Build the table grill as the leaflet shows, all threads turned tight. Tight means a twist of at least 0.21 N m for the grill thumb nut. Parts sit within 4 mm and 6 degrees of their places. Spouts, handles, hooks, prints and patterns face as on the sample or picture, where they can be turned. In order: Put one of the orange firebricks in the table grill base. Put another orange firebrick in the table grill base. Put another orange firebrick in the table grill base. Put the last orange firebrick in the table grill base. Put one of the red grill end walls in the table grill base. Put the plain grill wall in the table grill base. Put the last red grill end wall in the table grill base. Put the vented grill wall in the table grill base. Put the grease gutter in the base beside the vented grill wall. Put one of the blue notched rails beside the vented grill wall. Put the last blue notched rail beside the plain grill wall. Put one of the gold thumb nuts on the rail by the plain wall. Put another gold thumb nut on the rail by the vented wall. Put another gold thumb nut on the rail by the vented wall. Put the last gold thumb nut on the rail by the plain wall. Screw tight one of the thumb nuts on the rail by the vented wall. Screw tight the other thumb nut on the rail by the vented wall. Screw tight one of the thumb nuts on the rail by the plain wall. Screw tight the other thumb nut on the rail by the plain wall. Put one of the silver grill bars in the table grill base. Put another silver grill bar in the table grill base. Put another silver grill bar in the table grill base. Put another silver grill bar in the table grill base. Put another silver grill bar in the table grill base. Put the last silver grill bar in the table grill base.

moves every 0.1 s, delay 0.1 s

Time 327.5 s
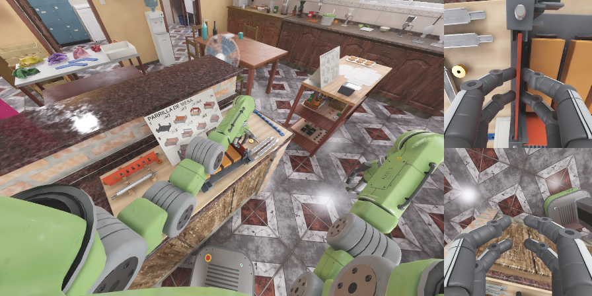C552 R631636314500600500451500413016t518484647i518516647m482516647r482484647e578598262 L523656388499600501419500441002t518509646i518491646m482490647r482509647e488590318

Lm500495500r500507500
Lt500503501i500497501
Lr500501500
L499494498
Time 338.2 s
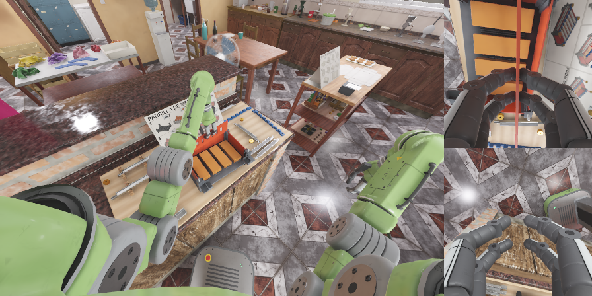C552 R632636313500600500451500413016t518484647i518516647m482516647r482484647e579599262 L483628379500600500435500576000t518506646i518493646m482493646r482506646e466585305

hold
hold
hold
L498498498t500475485m500535475
L497497498
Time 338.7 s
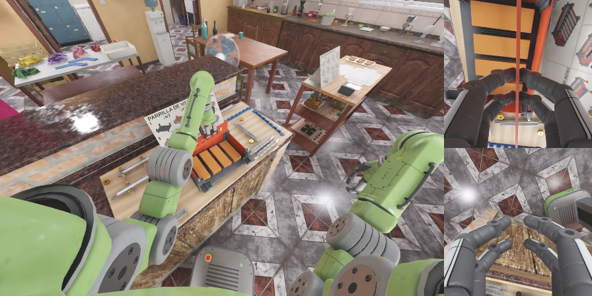C552 R631636314500600500451500413016t518484647i518516647m482516647r482484647e579599262 L483628379500600500435500576000t518506646i518493646m482493646r482506646e466585305

hold
hold
hold
hold
B500497504
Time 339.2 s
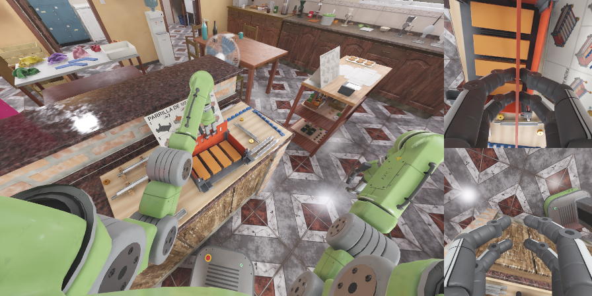C552 R631636314500600500451500413016t518484647i518516647m482516647r482484647e579599262 L482628379500600500435500576000t518506646i518493646m482493645r482506646e466585305

B500492512
B499485522
B499479531
B499473540
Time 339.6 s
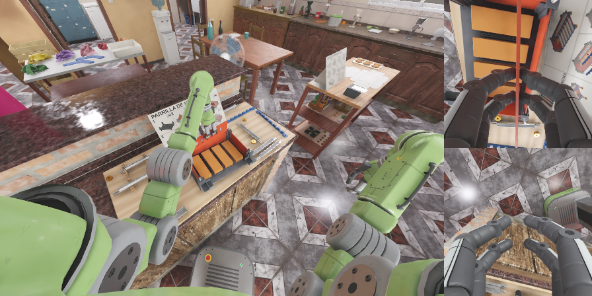C552 R632636313500600500451500413016t518484647i518516647m482516647r482484647e580599262 L483628378500600500435500576000t518506646i518493646m482493645r482506646e467585305

B500467548
B500462555
B500458561
B500454568
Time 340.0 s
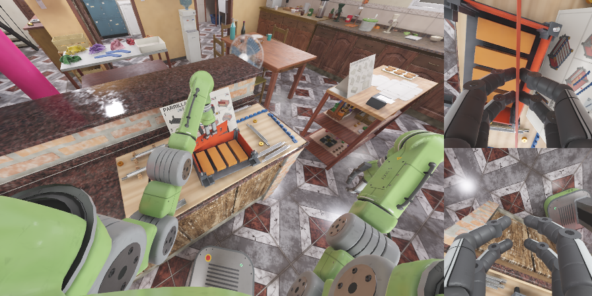C552 R632636314500600500451500413016t518484647i518516647m482516647r482484647e578599261 L482628379500600500435500576000t518506646i518493646m482493645r482506646e466585307

B500450574
B500448577
B501445581
B501443584
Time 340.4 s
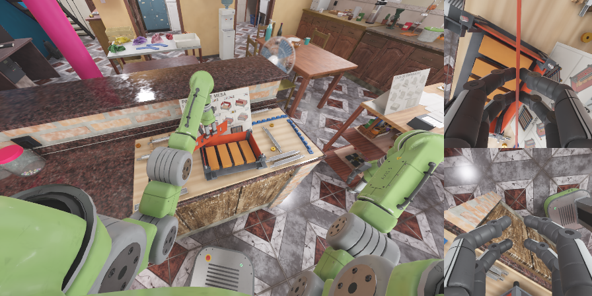C552 R632636314500600500451500413016t518484647i518516647m482516647r482484647e578599261 L482628379500600500435500576000t518506646i518493646m482493645r482506646e466585307

B501442585
B501442584
B502442585
B501444583
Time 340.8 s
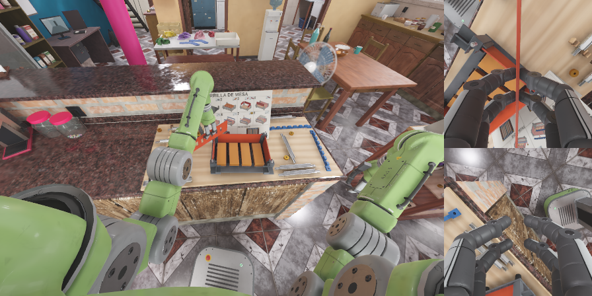C552 R632636314500600500451500413016t518484647i518516647m482516647r482484647e577599261 L482628379500600500435500576000t518506646i518493646m482493645r482506646e465585308

B501446581
B501448577
B501451572
B500455566
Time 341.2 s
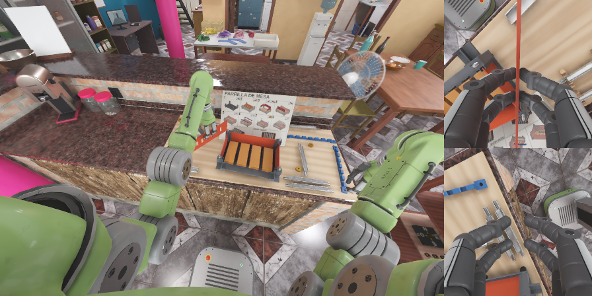C552 R631636314500600500451500413016t518484647i518516647m482516647r482484647e579599263 L482628379500600500435500576000t518506646i518493646m482493645r482506646e466585306

B499459561
B499464554
B500469546
B500474537
